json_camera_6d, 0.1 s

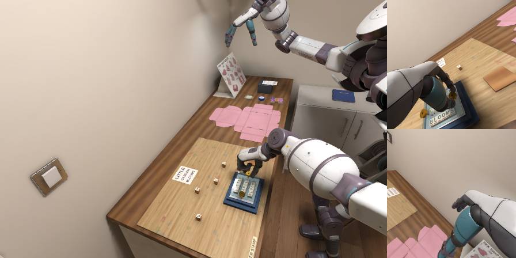R 260 -467 1136, 8 83 56, -98 -4 19, 119, tips 21 -14 152, 30 130 154, 6 130 155. L 248 195 940, 8 82 56, 91 17 -39, 5, tips 14 -40 154, 31 -75 155, 9 -54 88. Base. Camera 1644, -8 -83 -56
{"right": {"position": [0.260, -0.467, 1.136], "rotation": [-0.176, 0.562, -0.808, -0.981, -0.035, 0.190], "gripper": 0.119, "thumb": [0.021, -0.014, 0.152], "index": [0.030, 0.130, 0.154], "middle": [0.006, 0.130, 0.155]}, "left": {"position": [0.248, 0.195, 0.940], "rotation": [0.416, -0.539, 0.733, 0.905, 0.171, -0.388], "gripper": 0.005, "thumb": [0.014, -0.040, 0.154], "index": [0.031, -0.075, 0.155], "middle": [0.009, -0.054, 0.088]}, "base": [0.000, 0.000, 0.000]}

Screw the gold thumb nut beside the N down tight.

{"right": {"position": [0.260, -0.467, 1.136], "rotation": [-0.176, 0.562, -0.808, -0.981, -0.035, 0.190], "gripper": 0.119, "thumb": [0.021, -0.014, 0.152], "index": [0.030, 0.130, 0.154], "middle": [0.006, 0.130, 0.155]}, "left": {"position": [0.248, 0.195, 0.940], "rotation": [0.416, -0.538, 0.733, 0.905, 0.171, -0.389], "gripper": 0.000, "thumb": [0.012, -0.053, 0.152], "index": [0.034, -0.063, 0.152], "middle": [0.009, -0.054, 0.088]}, "base": [0.000, 0.000, 0.000]}
